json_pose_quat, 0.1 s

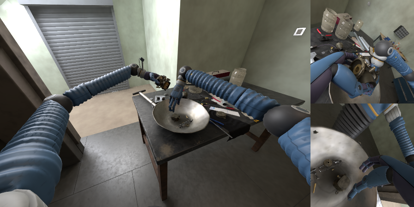R 745 188 118, 7 12 -99, -98 21 -5, 78, tips 15 -5 142, 24 88 142, 6 88 142, -9 32 70. L 764 293 277, -47 -85 -24, -86 38 34, 76, tips 12 -10 142, 22 -102 142, 8 -101 141, -10 -96 138. Camera 147 44 538, 75 38 -54, 42 -91 -6
{"right": {"position": [0.745, 0.188, 0.118], "rotation": [0.064, -0.627, 0.776, 0.023], "gripper": 0.078, "thumb": [0.015, -0.005, 0.142], "index": [0.024, 0.088, 0.142], "middle": [0.006, 0.088, 0.142], "ring": [-0.009, 0.032, 0.070]}, "left": {"position": [0.764, 0.293, 0.277], "rotation": [0.578, 0.513, -0.597, 0.213], "gripper": 0.076, "thumb": [0.012, -0.010, 0.142], "index": [0.022, -0.102, 0.142], "middle": [0.008, -0.101, 0.141], "ring": [-0.010, -0.096, 0.138]}}

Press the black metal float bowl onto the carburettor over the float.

{"right": {"position": [0.747, 0.186, 0.110], "rotation": [-0.007, -0.605, 0.795, 0.044], "thumb": [0.015, -0.005, 0.141], "index": [0.024, 0.089, 0.142], "middle": [0.007, 0.089, 0.142], "ring": [-0.009, 0.032, 0.071]}, "left": {"position": [0.764, 0.293, 0.278], "rotation": [0.578, 0.513, -0.598, 0.213], "gripper": 0.061, "thumb": [0.017, -0.046, 0.137], "index": [0.022, -0.067, 0.141], "middle": [0.007, -0.083, 0.139], "ring": [-0.011, -0.099, 0.138]}}
